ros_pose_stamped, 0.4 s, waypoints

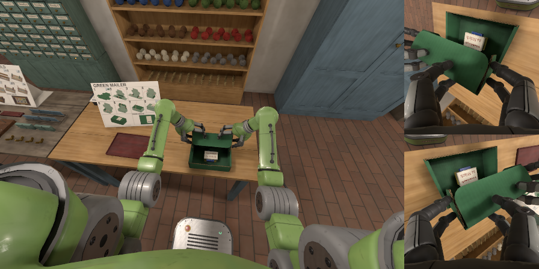R 538 -73 197, 10 48 -87, 17 86 49, 74, tips 19 -44 147, 18 46 146, -18 40 147, -18 -39 147. L 534 87 198, 11 -47 -87, -19 85 -49, 68, tips 18 42 146, 18 -42 147, -18 -38 147, -18 38 147. Base. Camera 104 8 854, 56 7 -82, 12 -99 0
right_pose: {position: {x: 0.5377, y: -0.0734, z: 0.1966}, orientation: {x: 0.093, y: 0.963, z: 0.252, w: 0.025}}
right_gripper: {position: 0.0741}
right_thumb: {thumb_x: 0.0185, thumb_y: -0.0445, thumb_z: 0.1469}
right_index: {index_x: 0.0184, index_y: 0.0456, index_z: 0.1464}
right_middle: {middle_x: -0.0184, middle_y: 0.0395, middle_z: 0.1469}
right_ring: {ring_x: -0.0184, ring_y: -0.0395, ring_z: 0.1468}
left_pose: {position: {x: 0.5344, y: 0.0875, z: 0.1979}, orientation: {x: -0.107, y: 0.962, z: -0.250, w: 0.031}}
left_gripper: {position: 0.0683}
left_thumb: {thumb_x: 0.0182, thumb_y: 0.0423, thumb_z: 0.1464}
left_index: {index_x: 0.0184, index_y: -0.0419, index_z: 0.1466}
left_middle: {middle_x: -0.0184, middle_y: -0.0380, middle_z: 0.1466}
left_ring: {ring_x: -0.0184, ring_y: 0.0381, ring_z: 0.1468}
base: {forward: 0.0000, left: 0.0000, turn_left: 0.000}

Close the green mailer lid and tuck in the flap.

right_pose: {position: {x: 0.5174, y: -0.0721, z: 0.1861}, orientation: {x: 0.087, y: 0.963, z: 0.250, w: 0.045}}
right_gripper: {position: 0.0488}
right_thumb: {thumb_x: 0.0185, thumb_y: -0.0339, thumb_z: 0.1462}
right_index: {index_x: 0.0184, index_y: 0.0305, index_z: 0.1452}
right_middle: {middle_x: -0.0184, middle_y: 0.0310, middle_z: 0.1463}
right_ring: {ring_x: -0.0184, ring_y: -0.0310, ring_z: 0.1456}
left_pose: {position: {x: 0.5137, y: 0.0864, z: 0.1876}, orientation: {x: -0.103, y: 0.962, z: -0.250, w: 0.051}}
left_gripper: {position: 0.0419}
left_thumb: {thumb_x: 0.0182, thumb_y: 0.0315, thumb_z: 0.1461}
left_index: {index_x: 0.0184, index_y: -0.0312, index_z: 0.1461}
left_middle: {middle_x: -0.0184, middle_y: -0.0265, middle_z: 0.1452}
left_ring: {ring_x: -0.0184, ring_y: 0.0291, ring_z: 0.1454}
base: {forward: 0.0001, left: 0.0000, turn_left: 0.000}
